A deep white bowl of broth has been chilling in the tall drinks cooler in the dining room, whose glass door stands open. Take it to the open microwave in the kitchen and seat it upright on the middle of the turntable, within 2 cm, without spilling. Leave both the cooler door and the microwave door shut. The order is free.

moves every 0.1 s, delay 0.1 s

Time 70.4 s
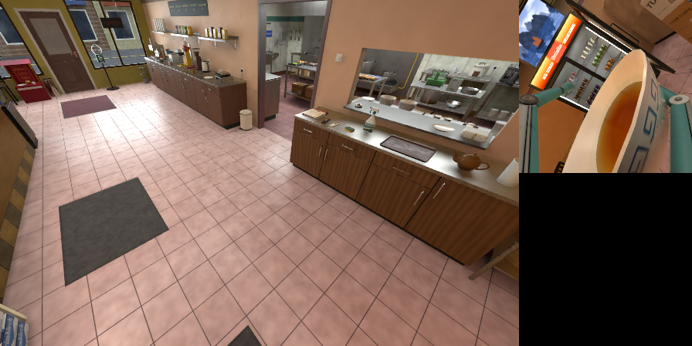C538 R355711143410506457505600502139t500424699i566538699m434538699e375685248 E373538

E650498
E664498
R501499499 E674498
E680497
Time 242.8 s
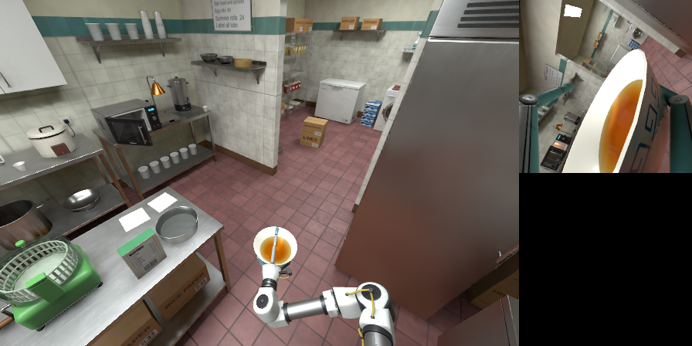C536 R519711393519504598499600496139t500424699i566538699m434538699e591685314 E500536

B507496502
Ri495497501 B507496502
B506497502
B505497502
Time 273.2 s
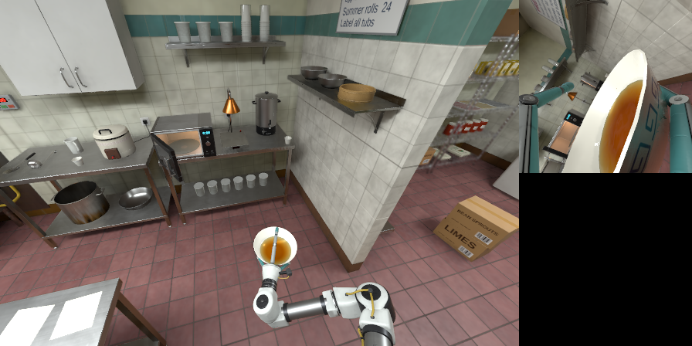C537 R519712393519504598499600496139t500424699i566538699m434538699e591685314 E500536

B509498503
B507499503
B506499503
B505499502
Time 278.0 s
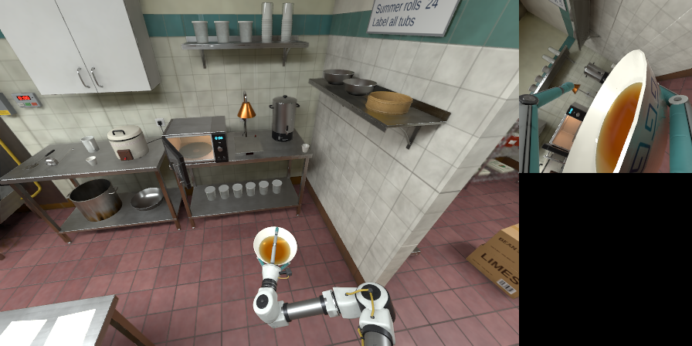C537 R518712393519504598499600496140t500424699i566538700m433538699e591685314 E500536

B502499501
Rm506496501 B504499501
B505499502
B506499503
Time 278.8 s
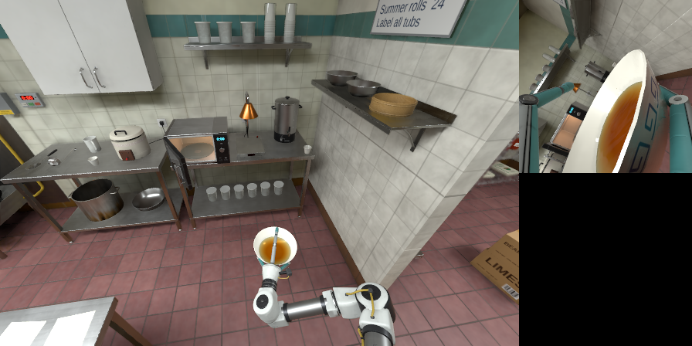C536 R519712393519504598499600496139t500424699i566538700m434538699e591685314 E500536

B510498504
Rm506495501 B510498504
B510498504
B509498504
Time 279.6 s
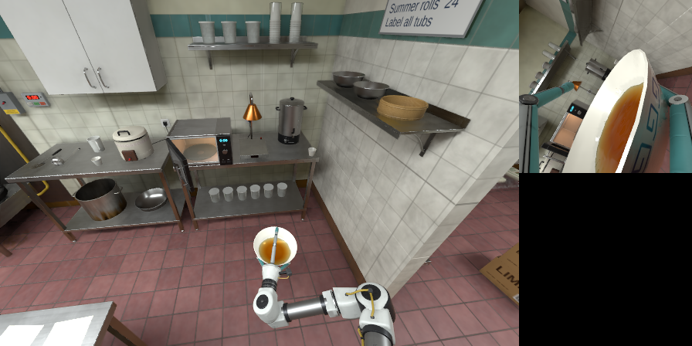C537 R518712393519504598499600496139t500424699i566538699m434538699e591685314 E500536

Rm505496502 B504499502
B503499501
hold
Ri495496502m505496501
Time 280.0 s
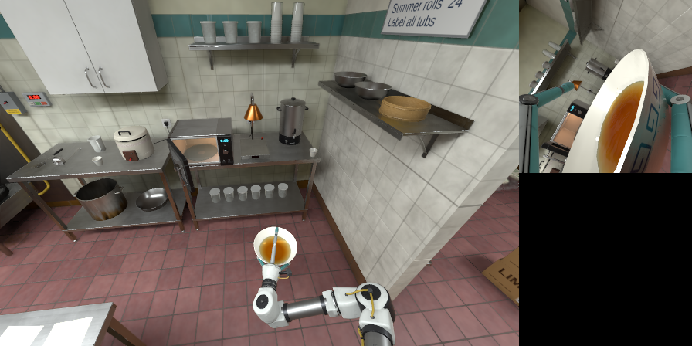C537 R519712393519504598499600496139t500424699i566539699m434538700e591685314 E500536

B502500501
B504499502
B505499502
B506499502
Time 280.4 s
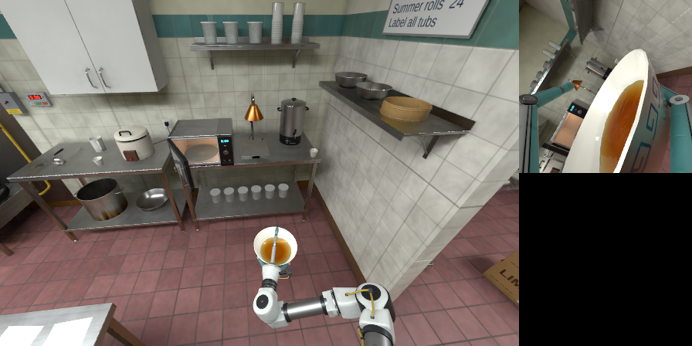C537 R519712393519504598499600496140t500424699i566539699m434538700e591685314 E500536

Ri494495501 B507499503
Rm505496500 B508498503
B509498504
Ri495495502 B510498504
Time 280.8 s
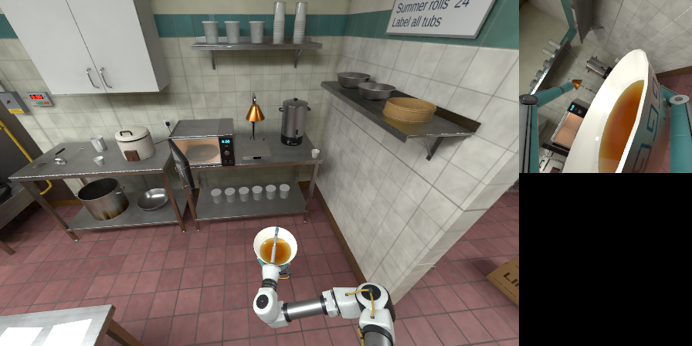C537 R519712393519504598499600496139t500424699i566538699m434538699e591685314 E500536

Ri495496502 B510498504
B510498504
Rm504496501 B510498504
B510498504
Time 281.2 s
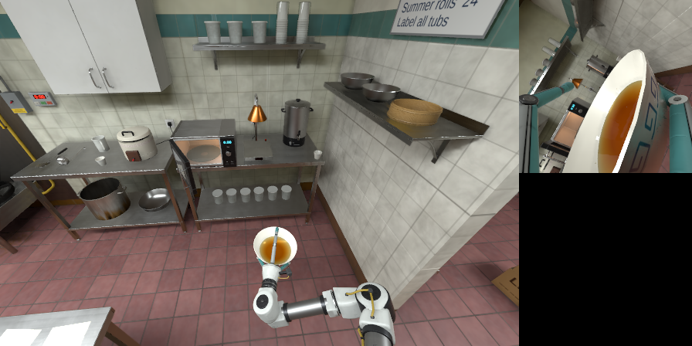C537 R519712393519504598499600496139t500424699i566538700m434538699e591685314 E500536

Rm505496502 B509498503
B508498503
Rm505496502 B507499503
B506499502
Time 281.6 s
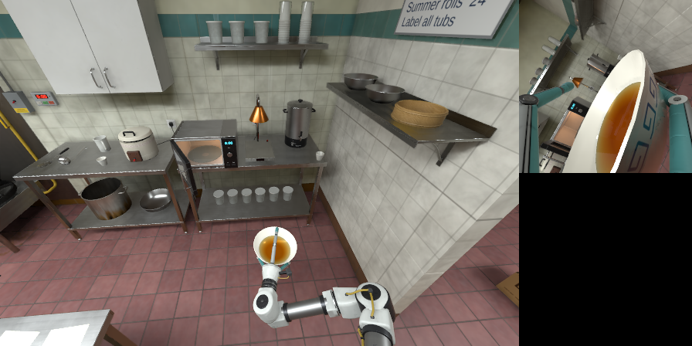C537 R519712393519504598499600496140t500424699i566538700m433539699e591685314 E500536

Ri496497501 B505499502
Rm506496501
hold
Rm506495501 B501500500
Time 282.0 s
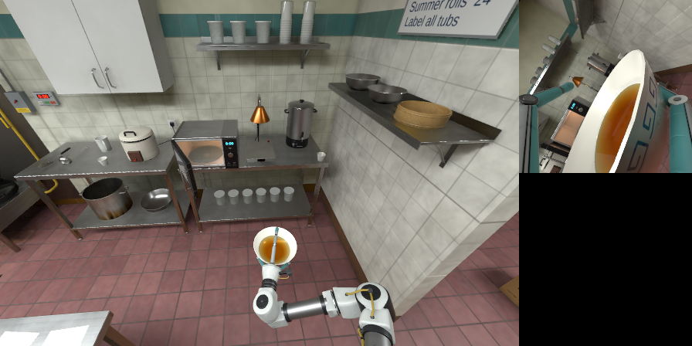C537 R518712393519504598499600496140t500424699i566538700m433539699e591685314 E500536

Rm506495501 B502500501
B503499501
B505499502
B506499502
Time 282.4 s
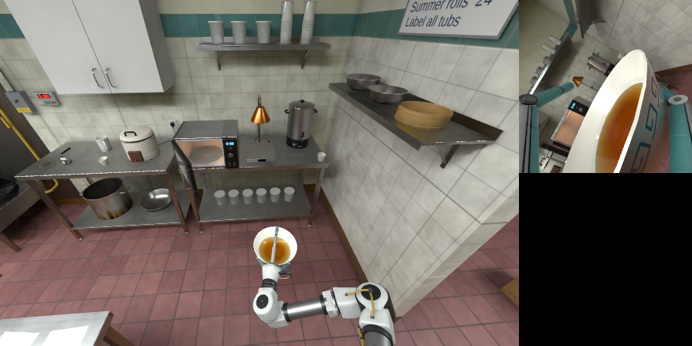C537 R519712393519504598499600496139t500424699i566538700m434538699e591685314 E500536

Ri495496500 B507499503
B508498503
B509498504
B510498504
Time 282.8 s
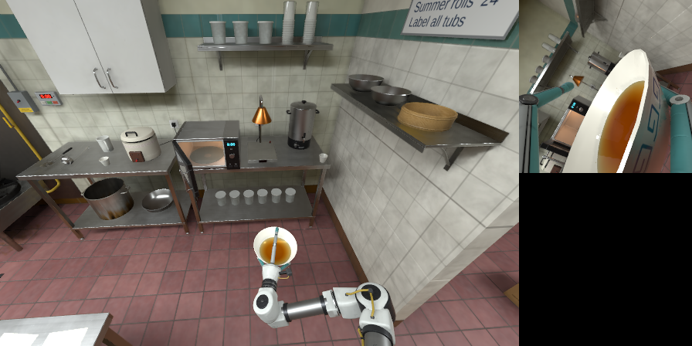C536 R519712393519504598499600496139t500424699i566538699m434538699e591685314 E500536

B510498504
B510498504
Ri496496502 B510498504
B510498504
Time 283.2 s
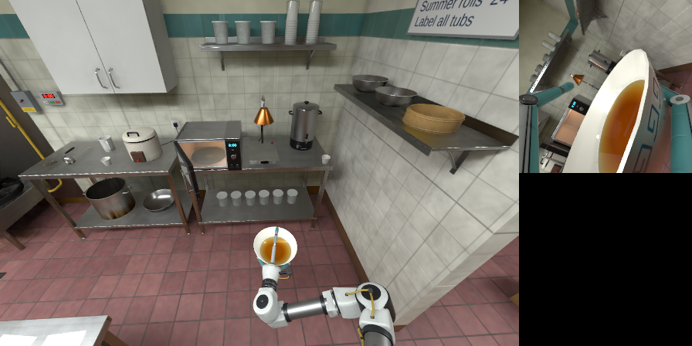C537 R519712393519504598499600496139t500424699i566538699m434538699e591685314 E500536

B509498504
B508498503
B507499502
Rm504496501 B506499502
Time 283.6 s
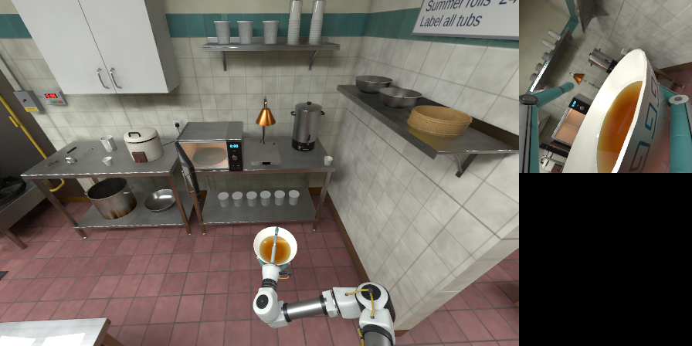C537 R519712393519504598499600496139t500424699i567538699m434538699e591685314 E500536

Ri495496501 B505499502
hold
B501500501
Ri495497501
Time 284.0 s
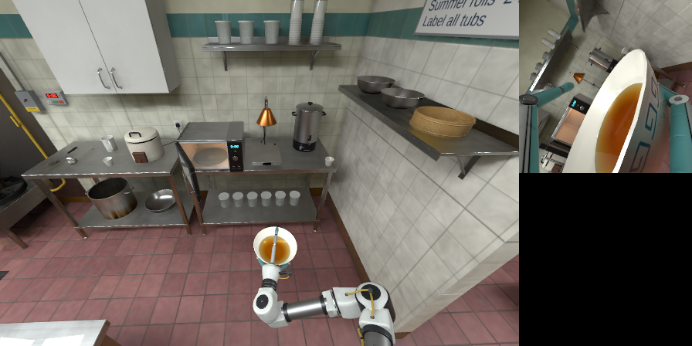C537 R518712393519504598499600496139t500424699i566538699m434538699e591685314 E500536

B501500500
hold
B501499500
B502499501
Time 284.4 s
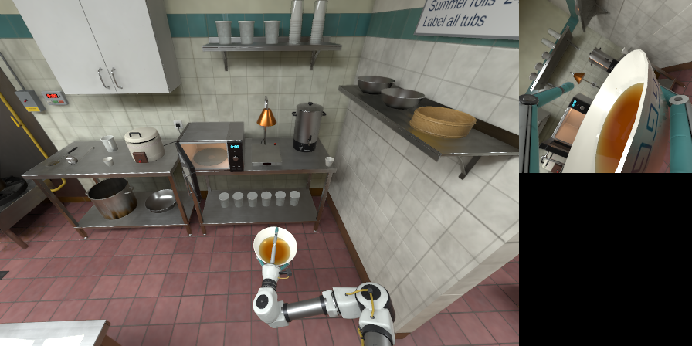C537 R519712393519504598499600496139t500424699i566538699m434538699e591685314 E500536

hold
B502500501
Ri495496501 B503500501
B504499502
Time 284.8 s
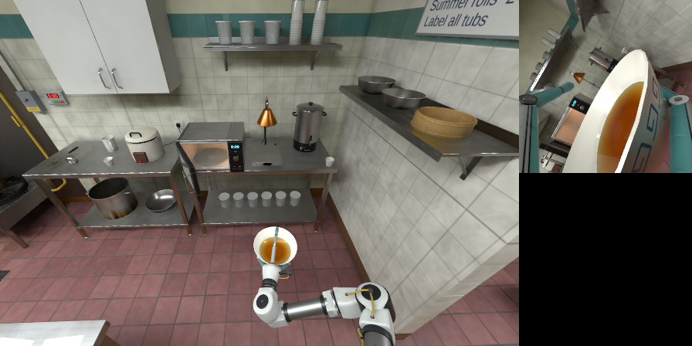C536 R519711393519504598499600496139t500424699i566539699m434538699e591685314 E500536

Ri495495502 B504499502
B504499501
B504499501
Ri495496501 B505499502
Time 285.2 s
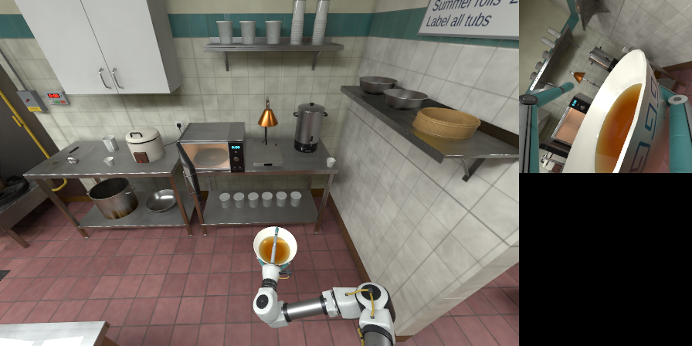C537 R519712393519504598499600496139t500424699i566538700m434538699e591685314 E500536

B505499502
Rm505496502 B506499502
B506499503
B506499503
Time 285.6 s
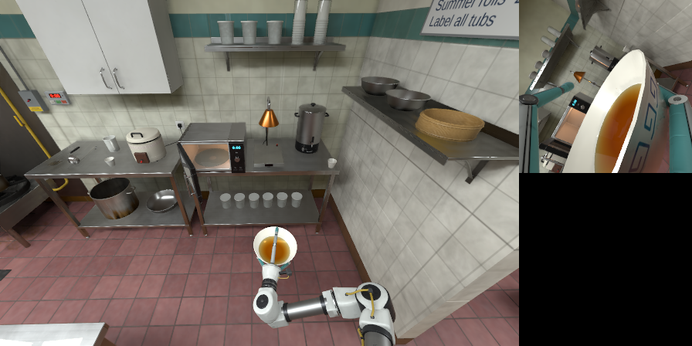C536 R519711393519504598499600496139t500424699i566537700m433538700e591685314 E500536

Ri496497501m506496501 B506499503
B507498503
B508498503
B508498503
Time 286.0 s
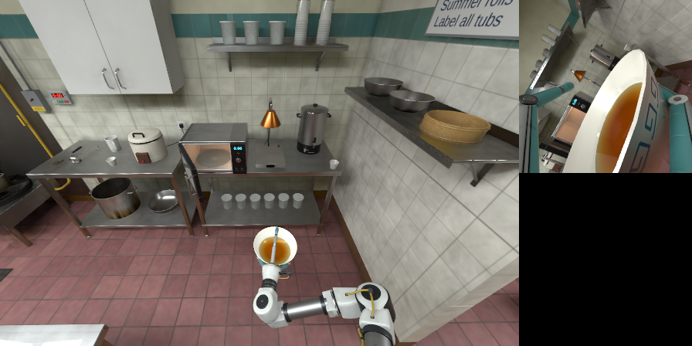C536 R519711393519504598499600496139t500424699i566538700m434538700e591685314 E500536

B508499503
B508499503
Rm506496501 B509498503
B509498504
